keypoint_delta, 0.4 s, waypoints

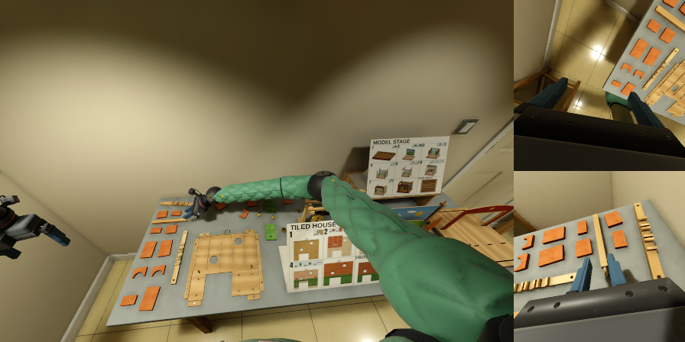R -365 761 537, -79 60 -8, -9 2 100, 29. L -644 511 238, 0 100 0, 95 0 32, 110. Base. Camera 805, 0 65 76, 100 -1 0

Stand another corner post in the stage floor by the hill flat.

R480532501501501501500498500 L500500500501500500501500500 B500500500
